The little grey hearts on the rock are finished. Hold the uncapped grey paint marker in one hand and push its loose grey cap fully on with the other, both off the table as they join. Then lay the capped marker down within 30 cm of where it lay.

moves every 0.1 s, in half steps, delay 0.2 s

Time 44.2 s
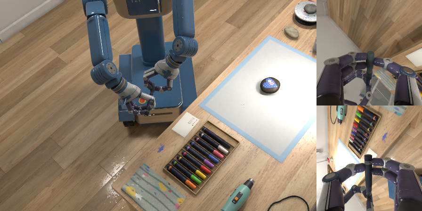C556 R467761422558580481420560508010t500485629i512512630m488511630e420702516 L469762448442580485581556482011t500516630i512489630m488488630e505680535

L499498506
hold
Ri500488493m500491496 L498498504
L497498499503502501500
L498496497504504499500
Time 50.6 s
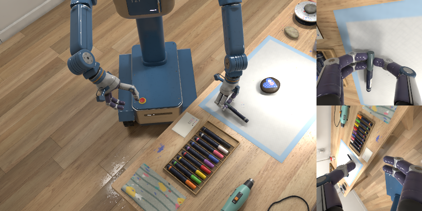C556 R450749424558579481421560508060t500461637i512538639m488538639e411693520 L547803450490598481576520562011t500516630i512489630m488487630e545694528

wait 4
L503498505
Li500509495m500514491
L503502505
L501504504
L501504504
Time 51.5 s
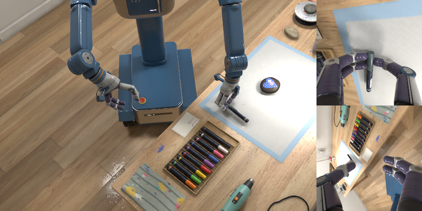C556 R450749424558579481421560508060t500461637i512538639m488538639e411693520 L547803450490598481576520562011t500516630i512489630m488487630e545694528

L502504506
L503502505
L503502505
L501502504
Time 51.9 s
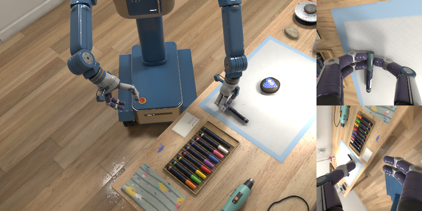C556 R450749424558579481421560508060t500461637i512538639m488538639e411693520 L547805450490598481576520562011t500516630i512489630m488488630e545695528

L501502504
L501502504
L503502505
L503502505
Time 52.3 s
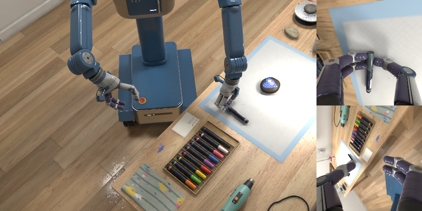C556 R450749424558579481421560508060t500461637i512538639m488538639e411693520 L547806450490598481576520562011t500516630i512488631m488488630e545695527

L501498504
hold
L501498504
hold
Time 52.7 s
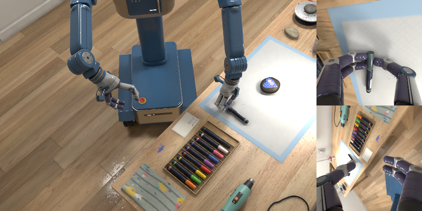C556 R450749424558579480421560508060t500461637i512538639m488538639e411693520 L547806450490598481576520562011t500516630i512488631m488487630e545695527

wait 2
L503498505t500493496i500506497m500508495
Lt500499500i500501500m500501500
Lt500502500i500498500m500498500
Lt500504500i500496500m500496500
Lt500508501i500491500m500492500
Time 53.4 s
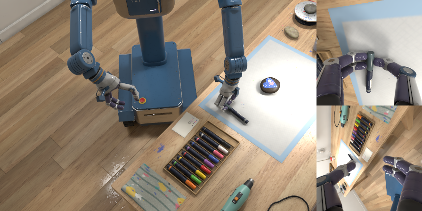C556 R450749424558579481421560508060t500461637i512538639m488538639e411693520 L547806450490598481576520562012t500516630i512488631m488487630e545695527

Lt500508501i500491500
L502498503t500503499i500494499
Li500498500
Lt500499499
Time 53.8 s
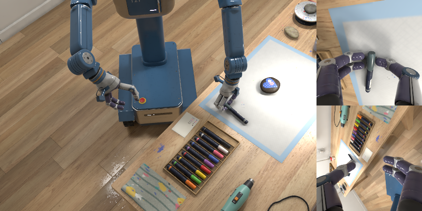C556 R450749424558579481421560508060t500461637i512538639m488538639e411693520 L547806450490598481576520562025t500522630i512481631m488481631e545695527

hold
L502494506t500504500i500496500m500495500
L502484506
L502470506t500507501i500493500m500493500
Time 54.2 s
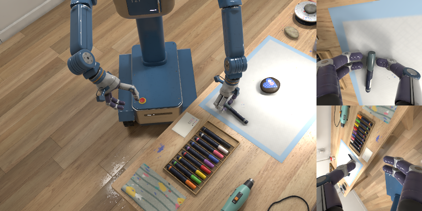C556 R450749424558579481421560508060t500461637i512538639m488538639e411693520 L547806450490598481576520562027t500523629i512478631m488479631e545695527

L501454509
L499440517492498496500t500506502i500494500m500494500
L498432526481494489500t500504501
L496436538473492484500t500504502i500494504m500494504
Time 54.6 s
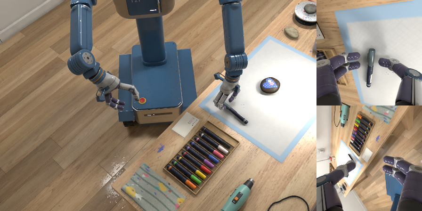C556 R450749424558579481421560508060t500461637i512538639m488538639e411693520 L547800450490598481576520562040t500529630i512472631m488473631e545692529

L495446551471492481500t500503502
L494460557475494483500t500505505i500495506m500495506
L494474549480496487500t500504505i500496505m500496505
L497488535486498493500
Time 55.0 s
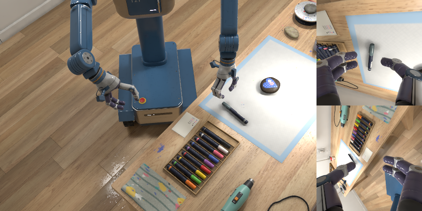C556 R450749424558579481421560508060t500461637i512538639m488538639e411693520 L546787456501593463575524562051t500534632i512466634m488466634e547678543

L498498523493498497500
hold
hold
Lt500501500
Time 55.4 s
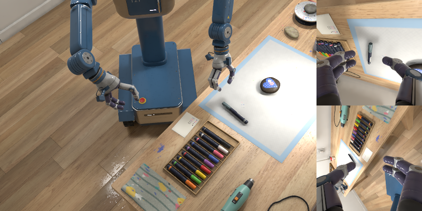C556 R450749424558579481421560508060t500461637i512538639m488538639e411693520 L544783462507588453575526560059t500538637i512462639m488462639e548673551

hold
hold
hold
hold
